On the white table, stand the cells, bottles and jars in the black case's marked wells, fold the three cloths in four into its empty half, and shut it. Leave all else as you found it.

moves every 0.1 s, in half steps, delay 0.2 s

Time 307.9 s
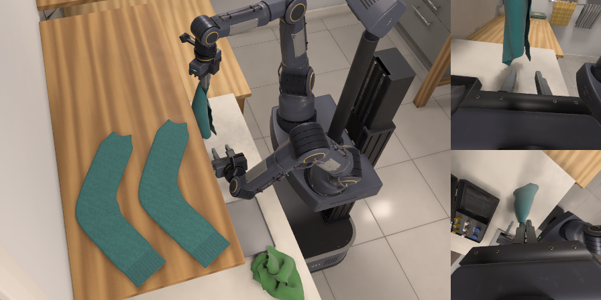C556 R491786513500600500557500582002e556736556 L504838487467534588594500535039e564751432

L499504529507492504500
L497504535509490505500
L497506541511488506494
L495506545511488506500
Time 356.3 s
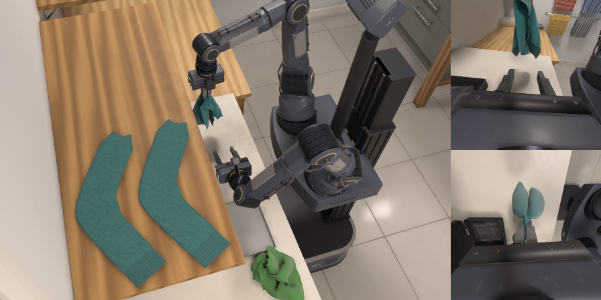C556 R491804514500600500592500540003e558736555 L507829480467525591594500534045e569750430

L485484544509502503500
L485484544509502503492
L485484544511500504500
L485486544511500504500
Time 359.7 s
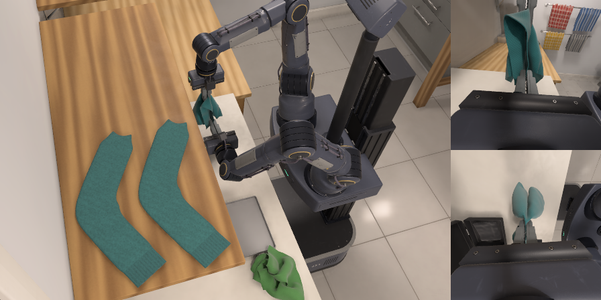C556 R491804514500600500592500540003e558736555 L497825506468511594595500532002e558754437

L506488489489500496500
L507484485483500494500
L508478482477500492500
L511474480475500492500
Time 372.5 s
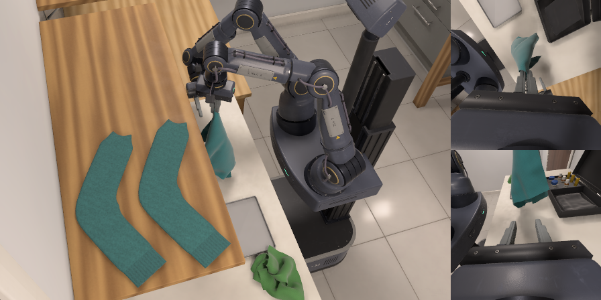C556 R493836522526537411404500471040e525752565 L500786485501600500403501523002e576745485

hold
hold
hold
hold
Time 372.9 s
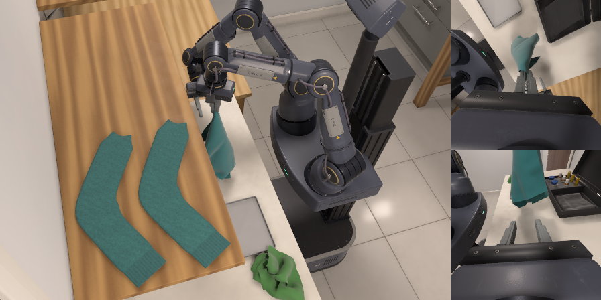C556 R493836522526537411404500471040e525752565 L500786485501600500403501523002e576745485

hold
hold
hold
hold
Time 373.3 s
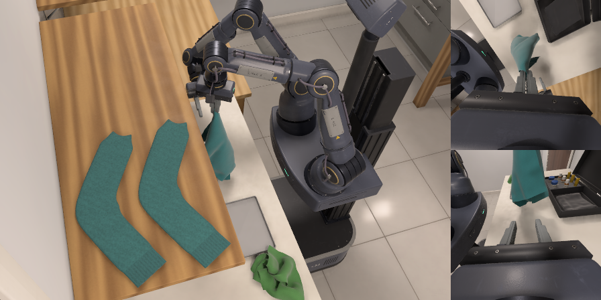C556 R493836522526537411404500471040e525752565 L500786485501600500403501523002e576745485

L503498499499502502500
L503498499499506502500
L503498497502510501500
L503500497502514501500
R505500497 L503500499500518500500
L504498499500522500500
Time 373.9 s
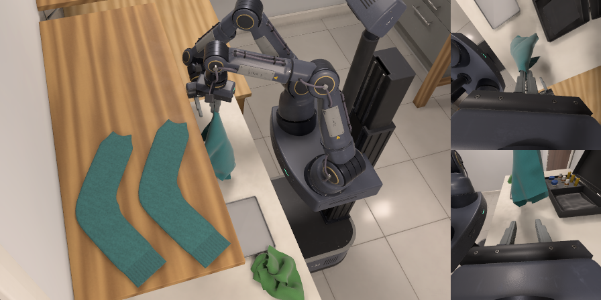C556 R493836522526537411404500471040e525752565 L500786485500600500404500529002e576744485

L503498499500524500500
L503498497500526500500
L503498499500526500500e496502501
R505498497 L503498499500526500500
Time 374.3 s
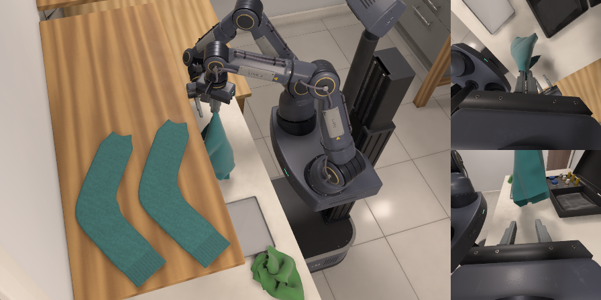C556 R493836521526537411404500471040e525752565 L500786485500600500410500544002e576744483

L504498499500528500500
L503498497500526500500
L503498499500526500500
R503500499 L503498499500526500500
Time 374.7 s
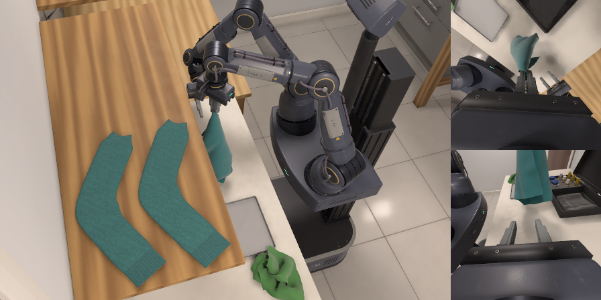C556 R493836521526537411404500471040e525752565 L500786485500600500421500561002e576744483

L504498499500526500500
R505498497500500500497 L503498499500526500500
L503498499500526500500
L503498499500526500500
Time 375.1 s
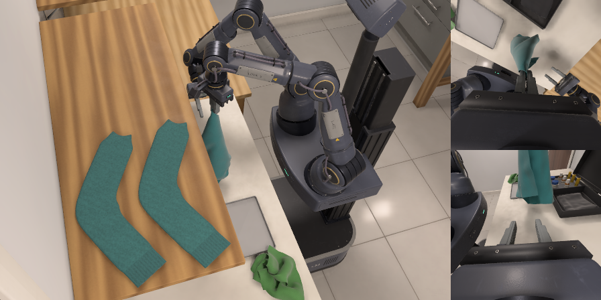C556 R493836521527537411404500471040e525752565 L500786485501600500435501576002e576743481

R503500499 L503498499500526500500
L503498499500526500500
Re499500491 L504498499502526501500
R505498497 L504498499502526501500
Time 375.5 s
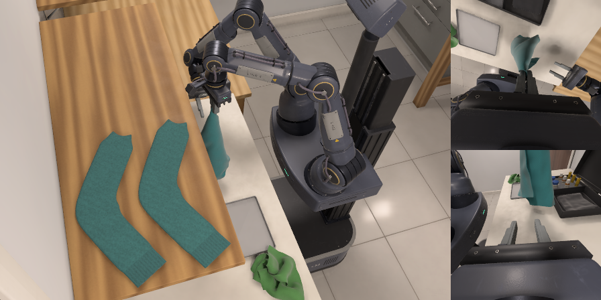C556 R494836521527537411404500471037e525752565 L499785485501600499450501587002e576743480

L503498497500526500500
L503498499500526500500
L503500499500528500500
R505500497 L503502499500526500500
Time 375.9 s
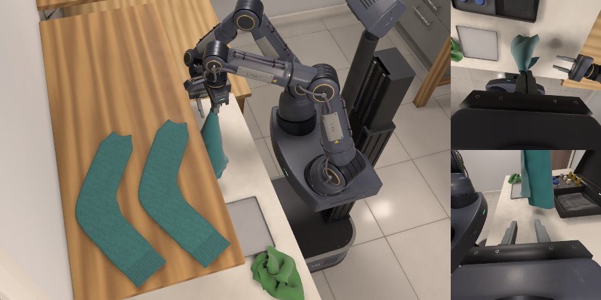C556 R494836521527537411404500471037e525752564 L500785485501600500468500595002e576743478

R507500492 L503506497500526500500
R509500486500498500497 L503512499499526502500
R512500483500496500500 L503516499499524502500
R513502481 L504518499500522500500e503498503
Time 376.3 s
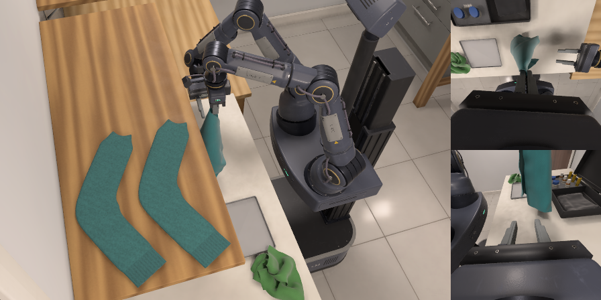C556 R495836520527537411404500471037e525751563 L500786485501600500488500599002e576742476

R510502482500498500500 L504516499502520501500
R509500486 L504514499500518500500
R508498490500498500500 L503510497500512500500
R507498492 L503506499500508500500
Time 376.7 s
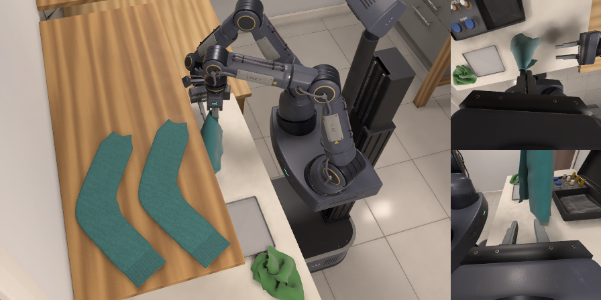C556 R496837516529537412405500469034e525751562 L500790485500600500504500600002e577742476

L503502499
hold
hold
hold
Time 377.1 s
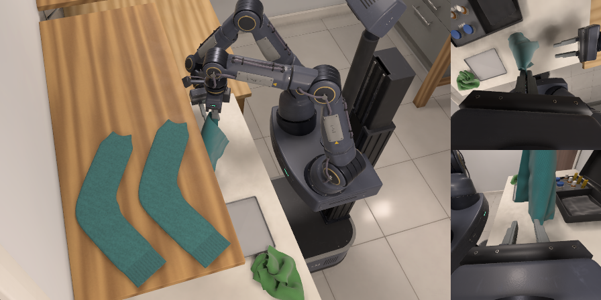C556 R497837515529537412405500468034e525751562 L500792485500600500509500600002e577741476

hold
hold
hold
hold
